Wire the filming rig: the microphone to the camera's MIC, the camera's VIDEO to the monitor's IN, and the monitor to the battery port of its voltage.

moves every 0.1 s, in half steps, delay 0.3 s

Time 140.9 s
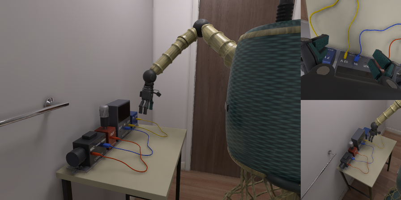C513 R492586536489599503471500404112e584450566

done
